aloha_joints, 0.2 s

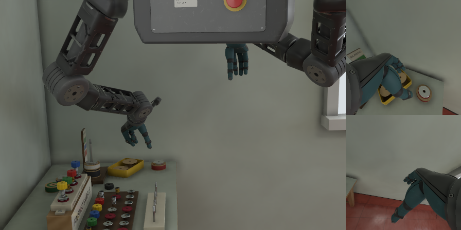R joints 42 2 -56 96 5 -96 56, 525 74 367, 0 0 -100, 100 0 0, 96, tips 15 -12 123, 21 106 124, 4 106 125, -13 107 122. L joints -3 37 -20 89 -8 -53 109, 504 418 107, 37 -18 -91, -42 -91 1, 66, tips 15 -6 124, 24 -87 125, 6 -87 125, -10 -40 66. Torso joints 595. Base. Camera -1081 -275 591, 92 33 -21, 33 -94 -3
[-0.058, 0.650, -0.352, 1.546, -0.134, -0.919, 1.909, 0.68, 0.015, -0.006, 0.124, 0.024, -0.087, 0.125, 0.006, -0.087, 0.125, -0.010, -0.040, 0.066, 0.725, 0.033, -0.979, 1.667, 0.084, -1.684, 0.986, 1.00, 0.015, -0.012, 0.123, 0.021, 0.106, 0.124, 0.004, 0.106, 0.125, -0.013, 0.107, 0.122, 0.595, 0.000, 0.000, 0.000]

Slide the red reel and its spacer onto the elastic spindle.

[0.061, 0.549, -0.428, 1.362, -0.195, -0.806, 1.869, 0.69, 0.015, -0.006, 0.124, 0.024, -0.087, 0.125, 0.006, -0.087, 0.125, -0.010, -0.040, 0.065, 0.725, 0.033, -0.978, 1.667, 0.085, -1.683, 0.985, 1.00, 0.015, -0.012, 0.123, 0.021, 0.106, 0.124, 0.004, 0.106, 0.125, -0.013, 0.107, 0.122, 0.595, 0.000, 0.000, 0.000]
